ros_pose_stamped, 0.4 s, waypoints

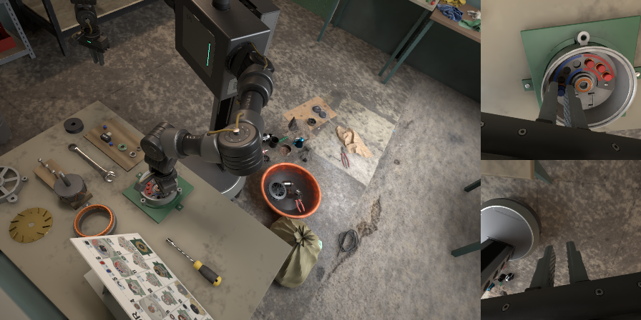R 418 -322 122, 0 0 -100, 60 -80 0, 18. L 462 349 70, 1 0 -100, -3 -100 0, 11. Base. Camera 646 783 973, -45 -37 -81, -80 58 18
right_pose: {position: {x: 0.4179, y: -0.3222, z: 0.1218}, orientation: {x: 0.949, y: 0.314, z: 0.000, w: 0.001}}
right_gripper: {position: 0.0175}
left_pose: {position: {x: 0.4622, y: 0.3491, z: 0.0698}, orientation: {x: 1.000, y: -0.013, z: 0.005, w: 0.002}}
left_gripper: {position: 0.0106}
base: {forward: 0.0000, left: 0.0000, turn_left: 0.000}

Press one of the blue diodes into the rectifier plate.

right_pose: {position: {x: 0.4178, y: -0.3226, z: 0.1217}, orientation: {x: 0.949, y: 0.314, z: 0.000, w: 0.001}}
left_pose: {position: {x: 0.4623, y: 0.3490, z: 0.0622}, orientation: {x: 1.000, y: -0.013, z: 0.005, w: 0.001}}
left_gripper: {position: 0.0004}
